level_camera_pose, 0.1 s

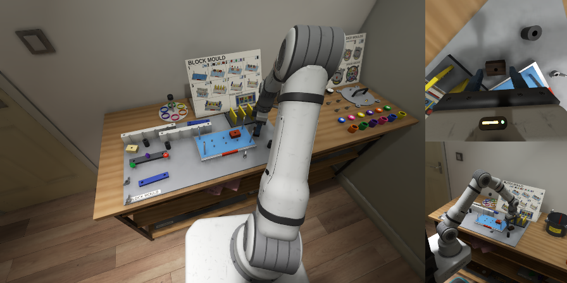R 228 625 602, 0 100 -1, -25 -1 -97, 60. Base. Camera 678, 0 77 63, 100 0 0
R557656401500600499475499403060 B500500500

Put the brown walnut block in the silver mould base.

R557660401500600500475500403060
